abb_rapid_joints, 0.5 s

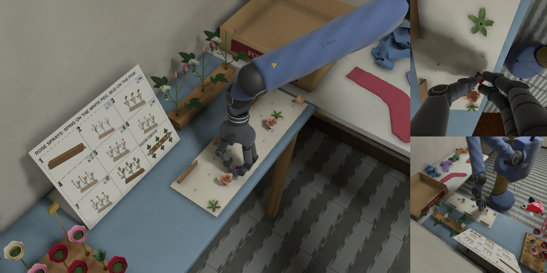R joints 20 131 -50 115 -43 38 -29, 374 -751 51, 9 24 -97, -68 73 12, 4, tips 0 -14 177, 15 16 179, -15 9 177. Torso joints 473. Base. Camera 730 -60 1183, -22 -58 -78, -94 35 0
MoveAbsJ [19.6,131.3,-50.0,114.6,-42.8,37.8,-29.1], vmax, fine, tool0;
g_MoveTo 4.1;
Set_thumb [0.0,-14.0,176.5];
Set_index [15.2,16.1,178.8];
Set_middle [-15.2,9.0,177.2];
Set_torso [472.9];
Set_base [0.0,0.0,0.0];

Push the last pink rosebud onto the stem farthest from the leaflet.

MoveAbsJ [19.8,133.0,-48.8,114.2,-43.7,40.1,-29.2], vmax, fine, tool0;
g_MoveTo 0.0;
Set_thumb [0.0,-10.8,175.2];
Set_index [15.2,11.5,177.0];
Set_middle [-15.2,9.5,177.4];
Set_base [0.1,0.0,0.0];
